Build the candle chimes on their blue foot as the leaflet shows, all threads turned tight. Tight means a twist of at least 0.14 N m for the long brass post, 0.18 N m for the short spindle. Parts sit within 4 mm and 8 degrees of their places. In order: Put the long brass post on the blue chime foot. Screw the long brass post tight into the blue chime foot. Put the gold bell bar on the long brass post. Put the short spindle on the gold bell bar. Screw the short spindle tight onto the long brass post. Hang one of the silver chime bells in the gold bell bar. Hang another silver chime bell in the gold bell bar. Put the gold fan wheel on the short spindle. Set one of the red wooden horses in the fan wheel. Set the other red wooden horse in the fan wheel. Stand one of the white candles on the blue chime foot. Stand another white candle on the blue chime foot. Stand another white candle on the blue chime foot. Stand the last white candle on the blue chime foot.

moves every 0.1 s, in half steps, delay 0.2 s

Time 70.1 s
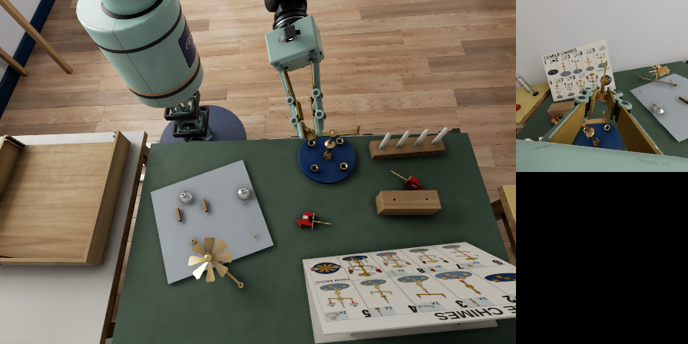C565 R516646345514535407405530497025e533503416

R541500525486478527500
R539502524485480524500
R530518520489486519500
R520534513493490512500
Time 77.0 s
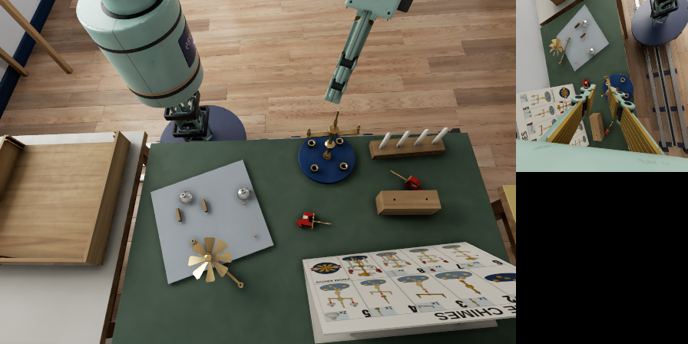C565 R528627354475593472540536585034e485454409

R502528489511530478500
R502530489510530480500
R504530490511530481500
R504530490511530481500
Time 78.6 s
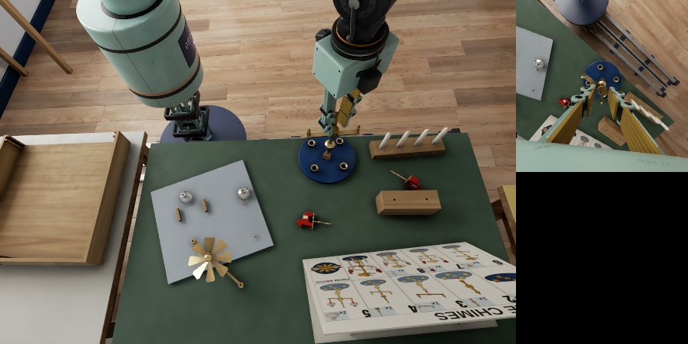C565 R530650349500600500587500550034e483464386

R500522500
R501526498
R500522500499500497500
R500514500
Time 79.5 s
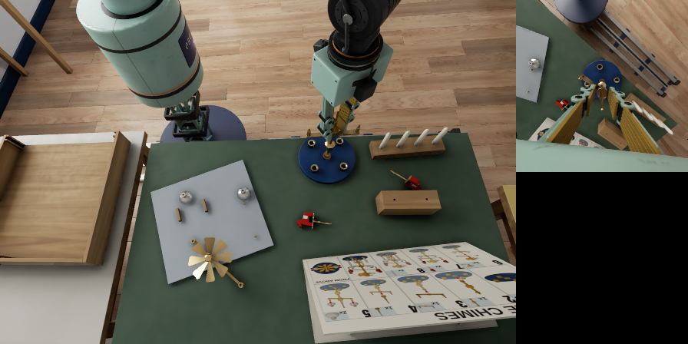C565 R530656349501600500587500550034e486467383

hold
hold
hold
R500500500500506500500
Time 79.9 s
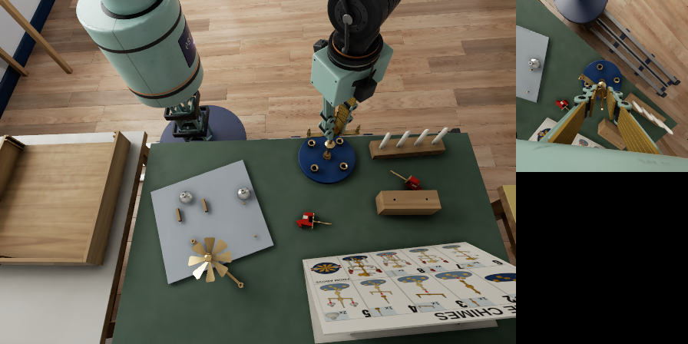C565 R530656349501600500587500550024e486467383

R500500500500534500500
R500500500500564500500
R500500500500578500500
R500500500500580500500
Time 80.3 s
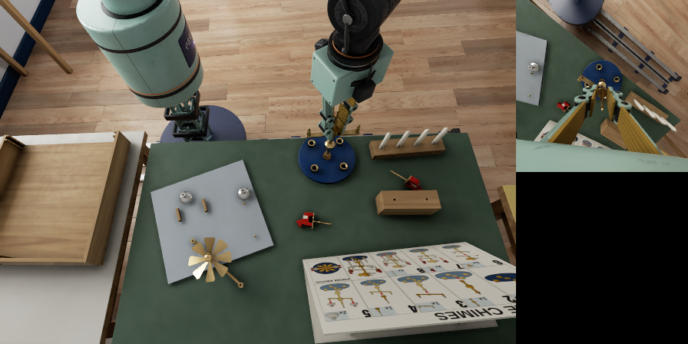C565 R530656349501600500594500533024e486467383

R500500500500580500500
R500500500500580500500
R500500500500580500500
R501500498500580500500
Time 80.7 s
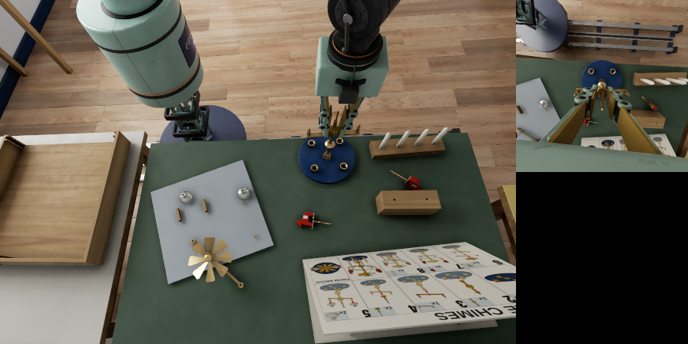C565 R530656349500600500596500473024e486467383

R501500498500580500500
R500500500500580500500
R500498500501580498500
R501498498501580498500
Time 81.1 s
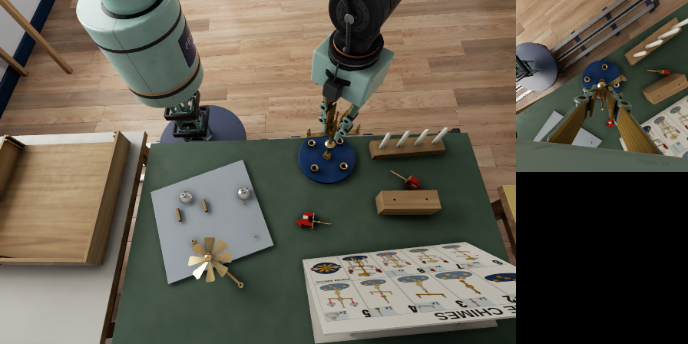C565 R530656349500600499563500422024e486467383

R501498498500580500500
R500498500500580500500
R500498500500580500500
R501498498500580500500
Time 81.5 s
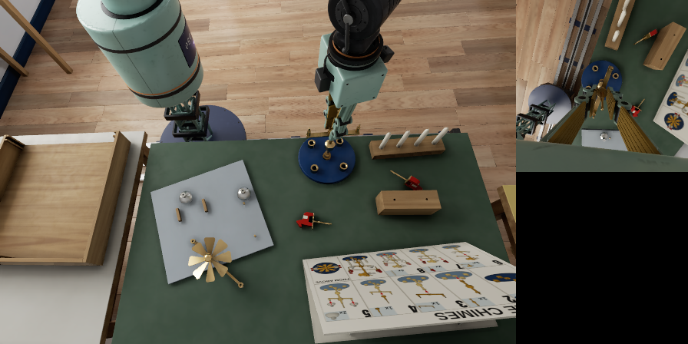C565 R530656349500600500506500400024e486467383

R501498498500580500500
R501498498501580498500
R501498498501580498500
R500498500500580500500
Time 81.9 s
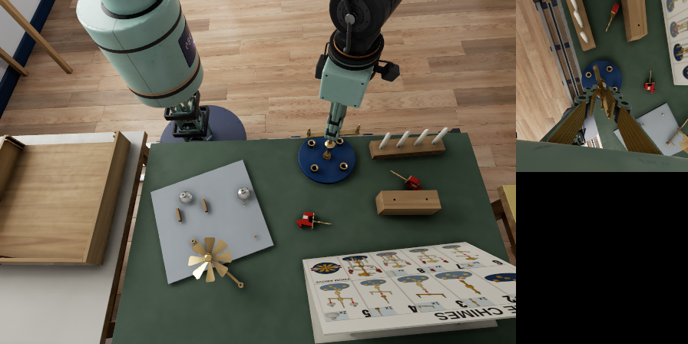C565 R530656349500600500447500415024e486467383

R500498500500580500500
R500498500501582498500
R501498498501580498500
R501498498500580500500
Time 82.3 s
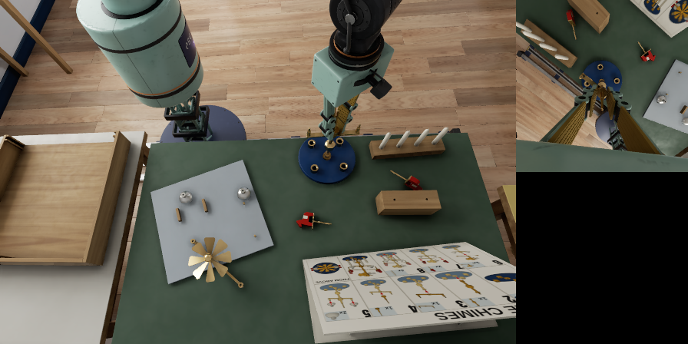C565 R530656349500600500408500462024e486467383

R500498500500580500500
R500498500498580499500
R500498500500580500500
R500498500500580500500
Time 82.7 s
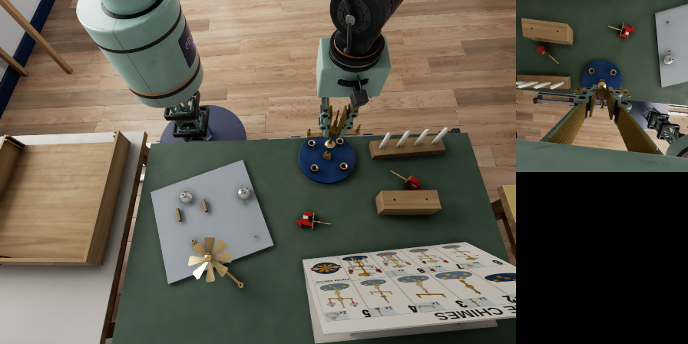C565 R530656349500600500402500522024e486467383

R500498500501580498500
R500498500498580499500
R501498498500580500500
R500498500500580500500
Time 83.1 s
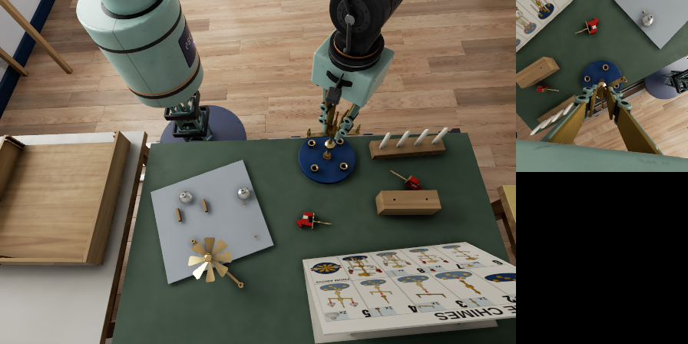C565 R530656349500600500433500575024e486467383

R500498500498580499500
R500498500498580499500
R500498500500580500500
R500498500500580500500
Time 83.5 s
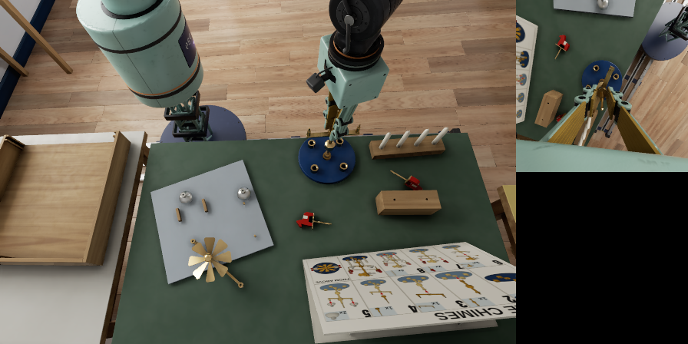C565 R530656349500600500489500599024e486467383

R500498500500558500500
R500498500500526500500
hold
hold
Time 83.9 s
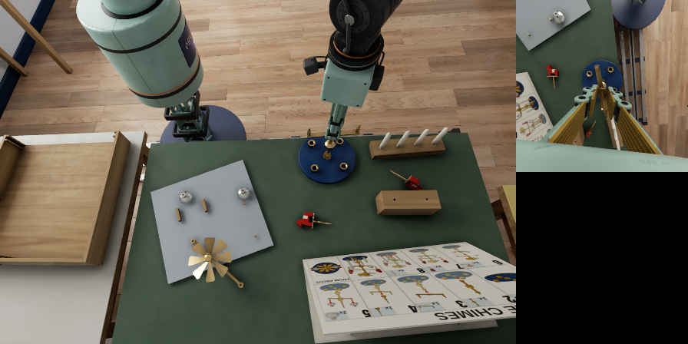C565 R530656349500600500537500593024e486467383

hold
hold
R500496500
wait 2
R500496500500500500510
R500496500500500500509
hold
